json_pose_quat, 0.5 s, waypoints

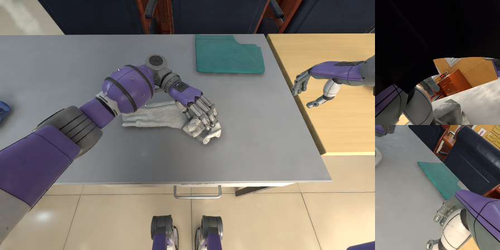R 467 -342 852, 0 -1 -100, 91 41 -1, 37, tips 15 21 124, 21 72 125, 4 73 125, -12 72 121. L 405 -39 806, -51 -50 -70, 51 49 -71, 68, tips 16 -6 125, 21 -89 126, 4 -89 125, -13 -86 122. Base. Head 0 60. Camera 179 0 1191, 50 0 -87, 0 -100 0
{"right": {"position": [0.467, -0.342, 0.852], "rotation": [0.002, 0.543, 0.840, -0.004], "gripper": 0.037, "thumb": [0.015, 0.021, 0.124], "index": [0.021, 0.072, 0.125], "middle": [0.004, 0.073, 0.125], "ring": [-0.012, 0.072, 0.121]}, "left": {"position": [0.405, -0.039, 0.806], "rotation": [0.150, -0.361, -0.849, 0.356], "gripper": 0.068, "thumb": [0.016, -0.006, 0.125], "index": [0.021, -0.089, 0.126], "middle": [0.004, -0.089, 0.125], "ring": [-0.013, -0.086, 0.122]}, "base": [0.000, 0.000, 0.000], "head": [-0.001, 1.049]}

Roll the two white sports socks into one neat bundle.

{"right": {"thumb": [0.015, 0.020, 0.124], "index": [0.021, 0.073, 0.125]}, "left": {"position": [0.408, -0.036, 0.820], "rotation": [0.150, -0.360, -0.849, 0.356], "gripper": 0.071, "thumb": [0.015, -0.003, 0.124], "index": [0.021, -0.090, 0.125], "ring": [-0.013, -0.090, 0.121]}, "head": [-0.001, 1.047]}
